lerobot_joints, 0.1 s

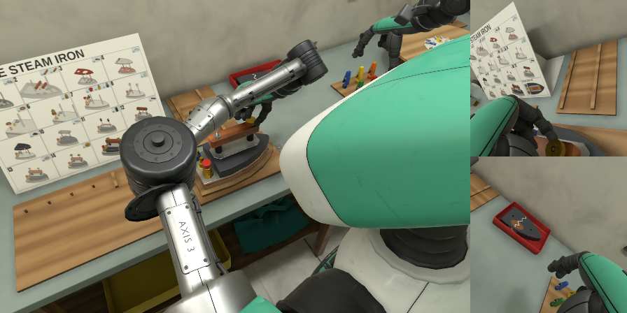R joints 99 112 -57 130 91 -80 32, 381 -419 242, 1 0 -100, 98 -20 1, 96, tips 15 -12 123, 24 106 124, 6 106 125, -10 40 66, -21 39 59. L joints 114 -8 -92 80 64 -105 111, 500 -137 149, 5 2 -100, -89 -46 -5, 8, tips 16 -30 124, 20 -62 125, 7 -43 71, -10 -40 63, -21 -39 57. Torso joints 174. Base. Camera 73 240 655, 53 -41 -75, -63 -78 -2
{"right_j1.pos": 98.9, "right_j2.pos": 112.1, "right_j3.pos": -56.7, "right_j4.pos": 130.0, "right_j5.pos": 91.0, "right_j6.pos": -80.1, "right_j7.pos": 32.0, "right_grip.pos": 100, "right_thumb_x.pos": 14.8, "right_thumb_y.pos": -12.3, "right_thumb_z.pos": 122.6, "right_index_x.pos": 23.8, "right_index_y.pos": 106.1, "right_index_z.pos": 124.1, "right_middle_x.pos": 6.0, "right_middle_y.pos": 106.4, "right_middle_z.pos": 125.4, "right_ring_x.pos": -9.7, "right_ring_y.pos": 39.9, "right_ring_z.pos": 65.9, "right_little_x.pos": -21.1, "right_little_y.pos": 38.7, "right_little_z.pos": 59.4, "left_j1.pos": 113.7, "left_j2.pos": -8.0, "left_j3.pos": -91.6, "left_j4.pos": 80.3, "left_j5.pos": 64.4, "left_j6.pos": -104.9, "left_j7.pos": 110.6, "left_grip.pos": 8, "left_thumb_x.pos": 15.9, "left_thumb_y.pos": -29.8, "left_thumb_z.pos": 123.5, "left_index_x.pos": 20.5, "left_index_y.pos": -62.0, "left_index_z.pos": 124.6, "left_middle_x.pos": 6.5, "left_middle_y.pos": -43.5, "left_middle_z.pos": 71.2, "left_ring_x.pos": -9.7, "left_ring_y.pos": -40.4, "left_ring_z.pos": 63.5, "left_little_x.pos": -21.5, "left_little_y.pos": -39.3, "left_little_z.pos": 56.7, "t1.pos": 173.7, "forward.pos": 0.0, "left.pos": 0.0, "turn_left.pos": 0.0}

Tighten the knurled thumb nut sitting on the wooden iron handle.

{"right_j1.pos": 98.9, "right_j2.pos": 112.1, "right_j3.pos": -56.6, "right_j4.pos": 130.1, "right_j5.pos": 91.0, "right_j6.pos": -80.1, "right_j7.pos": 32.1, "right_grip.pos": 100, "right_thumb_x.pos": 15.4, "right_thumb_y.pos": -13.0, "right_thumb_z.pos": 122.8, "right_index_x.pos": 23.8, "right_index_y.pos": 106.1, "right_index_z.pos": 124.1, "right_middle_x.pos": 6.0, "right_middle_y.pos": 106.6, "right_middle_z.pos": 125.4, "right_ring_x.pos": -9.8, "right_ring_y.pos": 39.9, "right_ring_z.pos": 65.8, "right_little_x.pos": -20.9, "right_little_y.pos": 38.6, "right_little_z.pos": 59.3, "left_j1.pos": 113.7, "left_j2.pos": -8.0, "left_j3.pos": -91.5, "left_j4.pos": 80.3, "left_j5.pos": 64.4, "left_j6.pos": -104.8, "left_j7.pos": 110.4, "left_grip.pos": 0, "left_thumb_x.pos": 19.5, "left_thumb_y.pos": -67.1, "left_thumb_z.pos": 105.2, "left_index_x.pos": 22.5, "left_index_y.pos": -27.7, "left_index_z.pos": 105.2, "left_middle_x.pos": 6.6, "left_middle_y.pos": -43.5, "left_middle_z.pos": 68.2, "left_ring_x.pos": -9.7, "left_ring_y.pos": -40.4, "left_ring_z.pos": 60.5, "left_little_x.pos": -20.5, "left_little_y.pos": -40.3, "left_little_z.pos": 54.7, "t1.pos": 173.8, "forward.pos": 0.1, "left.pos": 0.1, "turn_left.pos": 0.0}
